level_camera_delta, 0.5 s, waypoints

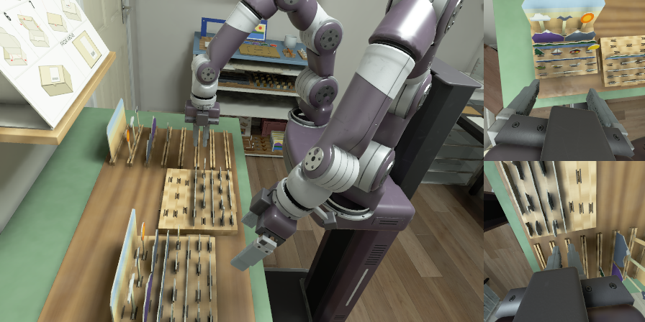R -55 535 830, 0 100 0, -100 0 -10, 16. L 70 471 409, -45 89 8, 18 0 98, 94. Base. Camera 675, 8 58 81, 99 -13 0

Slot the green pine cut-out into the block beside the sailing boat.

R387512648500500500500 L499500501500500500500 B500500500
